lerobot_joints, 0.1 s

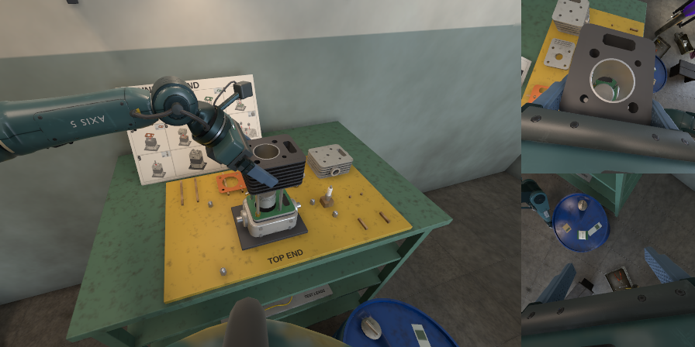R joints 79 91 -71 49 -79 99 -100, 301 -707 183, 14 24 -96, 86 -51 0, 110. L joints 93 33 -90 103 -81 49 -9, 481 -25 215, 17 -65 -74, -97 -25 -1, 102. Torso joints 374. Base. Head -3 41. Camera 115 -4 509, 75 -4 -66, -5 -100 0
{"right_j1.pos": 79.0, "right_j2.pos": 91.0, "right_j3.pos": -70.9, "right_j4.pos": 48.5, "right_j5.pos": -79.5, "right_j6.pos": 99.2, "right_j7.pos": -100.1, "right_grip.pos": 100, "left_j1.pos": 93.4, "left_j2.pos": 33.4, "left_j3.pos": -90.4, "left_j4.pos": 102.5, "left_j5.pos": -81.4, "left_j6.pos": 49.1, "left_j7.pos": -8.7, "left_grip.pos": 93, "t1.pos": 373.8, "forward.pos": 0.0, "left.pos": 0.0, "turn_left.pos": 0.0, "pan.pos": -2.8, "tilt.pos": 41.2}

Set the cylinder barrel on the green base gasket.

{"right_j1.pos": 78.9, "right_j2.pos": 91.1, "right_j3.pos": -71.0, "right_j4.pos": 48.7, "right_j5.pos": -79.3, "right_j6.pos": 99.1, "right_j7.pos": -100.1, "right_grip.pos": 100, "left_j1.pos": 90.3, "left_j2.pos": 34.1, "left_j3.pos": -91.8, "left_j4.pos": 103.2, "left_j5.pos": -84.3, "left_j6.pos": 46.0, "left_j7.pos": -9.2, "left_grip.pos": 83, "t1.pos": 374.2, "forward.pos": 0.0, "left.pos": 0.0, "turn_left.pos": 0.0, "pan.pos": -2.9, "tilt.pos": 41.2}
